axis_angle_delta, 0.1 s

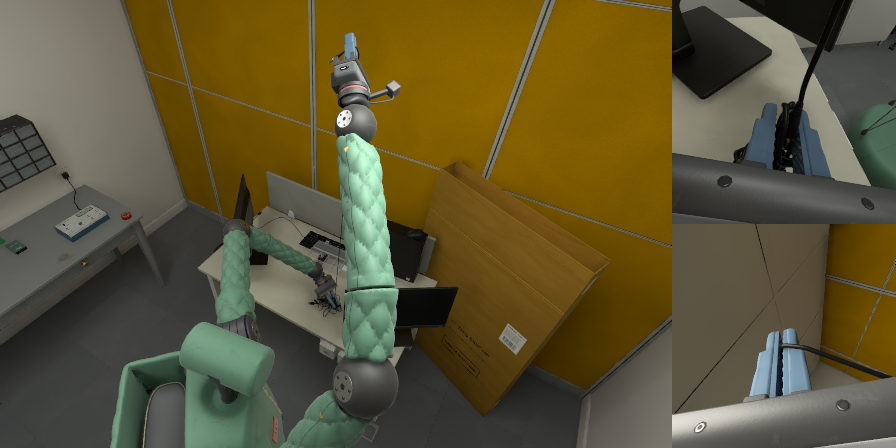R 459 403 1496, 15 84 53, 49 40 -78, 2. L 523 639 128, 36 -80 -49, -93 -37 -8, 15. Camera 199 -455 1793, 20 69 -69, 97 -25 3

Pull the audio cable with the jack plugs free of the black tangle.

right position: 0.1 -0.6 0.3; rotation: -0.80 -0.59 0.09 0.2; gripper: 0.0
left position: 0.0 0.0 -0.2; rotation: 0.99 0.01 0.11 0.3; gripper: 1.5
